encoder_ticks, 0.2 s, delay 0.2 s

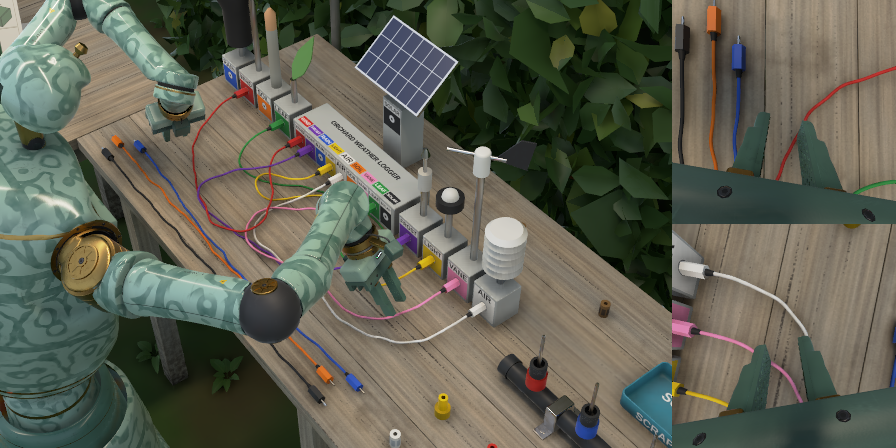R joints 133 65 -125 108 -141 105 -104, 526 -449 920, 19 -43 -88, -92 -40 0, 27. L joints 126 29 -113 119 -127 120 -58, 451 194 919, 9 45 -89, 98 -20 0, 27. Torso joints 219. Base. Camera -197 -1362 2279, 39 59 -71, 81 -58 -3
3561,2783,620,3276,448,3237,860,27,3476,2382,764,3400,600,3411,1392,27,219,0,0,2048

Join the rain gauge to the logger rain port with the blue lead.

3572,2802,602,3256,427,3312,923,27,3469,2452,766,3452,622,3466,1522,27,219,0,0,2048
